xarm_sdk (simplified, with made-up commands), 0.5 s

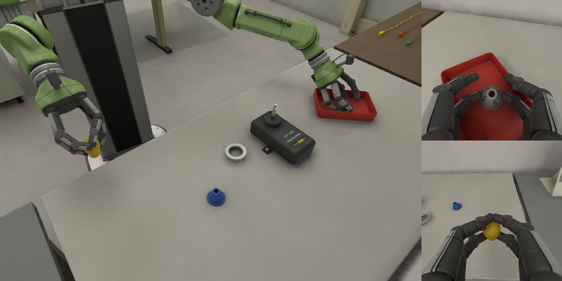R 555 -128 942, 79 15 -59, 19 -98 0, 0, tips 20 -2 144, 18 7 146, -18 14 146, -18 -14 146. L 628 600 810, 70 29 -65, 38 -93 0, 45, tips 19 31 147, 18 -31 147, -18 -23 144, -18 24 144. Base. Camera 1012 -98 1354, -61 33 -72, 49 87 -1
right.set_servo_cartesian([555.5, -128.1, 941.9, -179.7, -53.6, 10.7])
right.set_gripper_position(0)
right.move_thumb(19.9, -2.4, 143.9)
right.move_index(18.4, 7.4, 146.0)
right.move_middle(-18.4, 14.5, 145.6)
right.move_ring(-18.4, -14.5, 145.9)
left.set_servo_cartesian([628.0, 599.7, 810.3, -179.9, -49.3, 22.1])
left.set_gripper_position(306)
left.move_thumb(18.5, 30.7, 146.7)
left.move_index(18.4, -30.7, 146.8)
left.move_middle(-18.4, -23.5, 144.4)
left.move_ring(-18.4, 23.9, 144.3)
base.move(0.0, 0.0, 0.0)

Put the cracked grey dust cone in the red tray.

right.set_servo_cartesian([555.3, -128.1, 942.0, -179.6, -53.6, 10.6])
right.move_thumb(18.7, 16.1, 132.6)
right.move_index(18.4, -26.7, 123.8)
right.move_middle(-18.4, -18.9, 127.2)
right.move_ring(-18.4, 20.7, 125.7)
left.set_servo_cartesian([628.4, 597.1, 842.2, -180.1, -49.3, 21.5])
left.set_gripper_position(311)
left.move_thumb(18.5, 31.2, 146.7)
left.move_index(18.4, -30.3, 146.7)
left.move_middle(-18.4, -25.5, 145.1)
left.move_ring(-18.4, 24.4, 145.5)
base.move(0.0, -0.1, 0.0)
